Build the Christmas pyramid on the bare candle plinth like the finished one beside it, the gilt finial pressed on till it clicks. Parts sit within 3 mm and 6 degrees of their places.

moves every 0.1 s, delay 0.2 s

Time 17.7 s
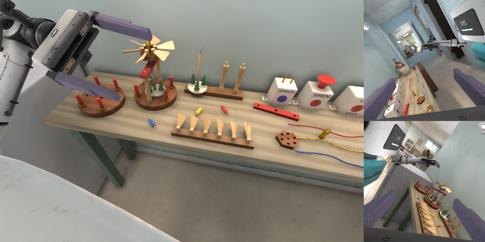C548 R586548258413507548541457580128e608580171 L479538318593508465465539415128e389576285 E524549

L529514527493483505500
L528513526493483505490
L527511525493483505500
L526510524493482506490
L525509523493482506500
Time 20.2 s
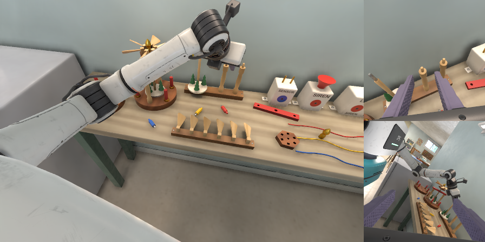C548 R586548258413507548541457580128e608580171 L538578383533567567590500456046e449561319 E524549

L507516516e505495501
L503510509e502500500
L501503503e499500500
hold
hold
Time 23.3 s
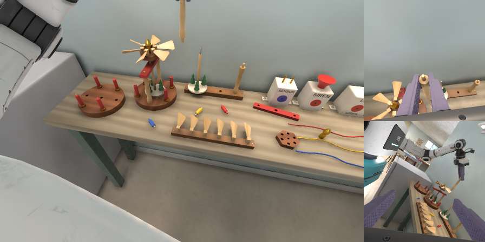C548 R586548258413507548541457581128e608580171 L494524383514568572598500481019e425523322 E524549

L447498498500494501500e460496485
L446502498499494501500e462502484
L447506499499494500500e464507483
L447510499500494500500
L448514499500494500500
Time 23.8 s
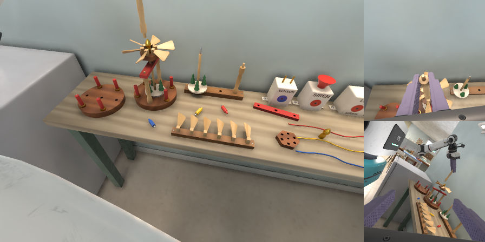C548 R586548258413507548541457580128e608580171 L465522381506569572600499493019e404524314 E524549

L449518499500494500500
L451521500500494501500
L453525500499494501500
L455528501499494500500
L456530501500495500500
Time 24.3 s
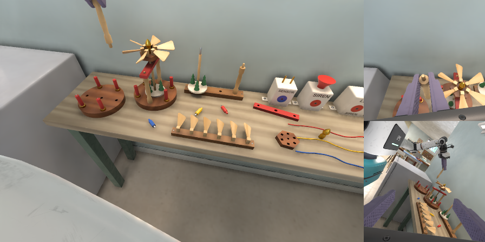C548 R586549258413507548541457581128e608580171 L437532381497569573600500504019e385530300 E524549

L458533500500495500500
L461536500500495500500
L464538501500496500500
L466541501500496500500
L469544501500496500500
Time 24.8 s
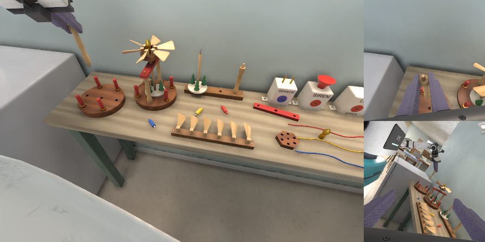C548 R586549258413507548541457580128e608580171 L416548381491569572599500513019e373531284 E524549

L474545500500496500500
L483541500500497500500
L491534500500498500500
L496520500
hold
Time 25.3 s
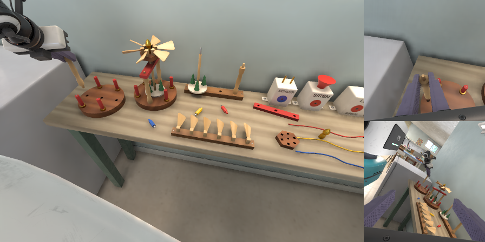C548 R586548258413507548541457580128e608580171 L401573382486569571598500520019e368528271 E524549

hold
hold
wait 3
L500499501
hold
hold
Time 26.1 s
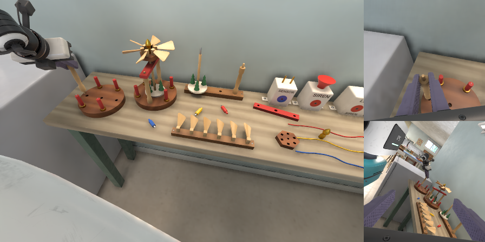C548 R586549258413507548541457581128e608580171 L400576382485569571598500520019e368528271 E524549

hold
L501504499
L501509498
L501512498501500500500
L500512499
L500512500
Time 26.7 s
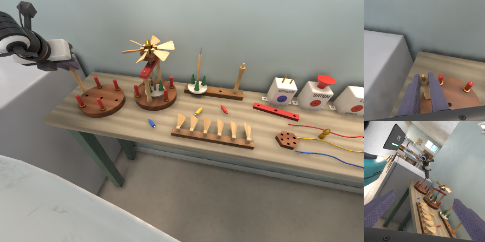C548 R586549258413507548541457581128e608580171 L400579382485569571598500520019e368528271 E524549

L500511500
L500507500
hold
hold
L500501500500500500514
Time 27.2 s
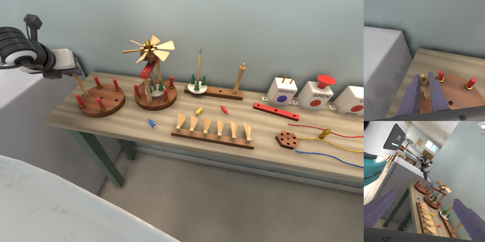C548 R586549258413507548541457580128e608580171 L400583382485568572598500520019e368528271 E524549

hold
hold
hold
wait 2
L502490490
L505480480e495499484
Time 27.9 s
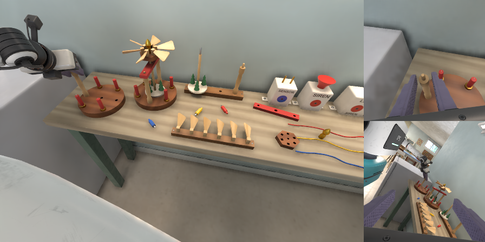C548 R586549258413507548541457581128e608580171 L400584382485568572598500520033e368528271 E524549

L509471472500502500500e494496477
L515466469499505500500e494494475
L522464470499506500500
L529464474500506500500
L538467480500506500500
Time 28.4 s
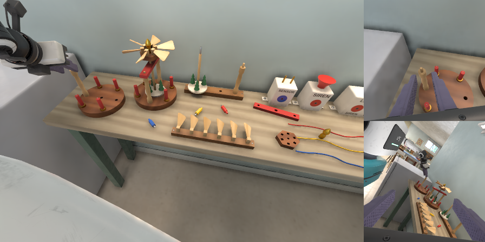C548 R586548258413507548541457581128e608580171 L404572370488568572599500517033e366526262 E524549

L545471486499507500503
L550476493499508500500
L553481497500508500505
L555486500500508500500
L556490502500508499500
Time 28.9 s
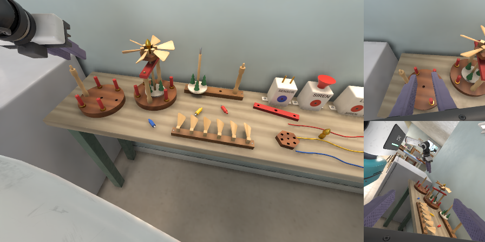C548 R586548258413507548541457581128e608580171 L428554360498568573600500503038e370529276 E524549

L556494504500509499500
Re500500499 L556496505500509500503e534508546
L556499506500509500500e538504542
L556501507500509500500
L556504507501509500500
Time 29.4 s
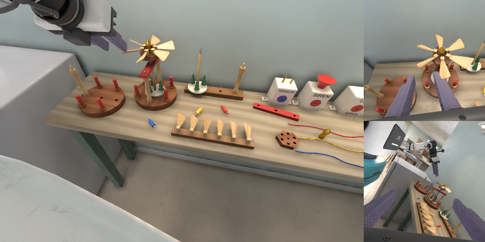C548 R586548258413507548541457580128e608580171 L459549362510569572599500487041e387534303 E524549

L556506507501509500504
L556507507500510499500
L555509507500510499500
L554511507501509500500
L554513508501509500500
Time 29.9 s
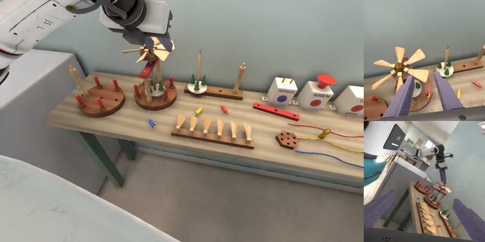C548 R586548258413507548541457581128e608580171 L490552366522569569595500470045e409538317 E524549

L554514508500509499500
L553515509500508499500
L552517510501508499500
L551519510501508500500e533504505
L550522511500508500500
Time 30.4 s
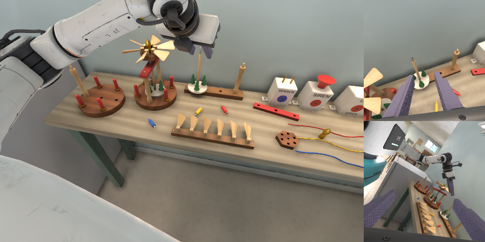C548 R586548258413507548541457581128e608580171 L520560370533569565589500455045e430542323 E524549

L548523513500507499500
L545526516500506499500
L541528518501506499500
L532527519501505499500
L521524518
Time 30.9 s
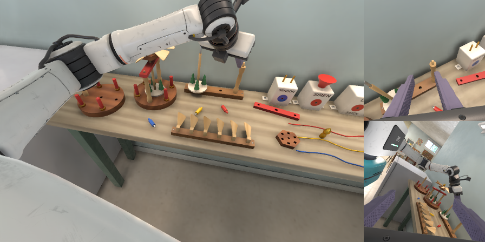C548 R586548258413507548541457580128e608580171 L544571376540569560583500445045e445544324 E524549

L514519517
L510516515
L505510509
hold
hold
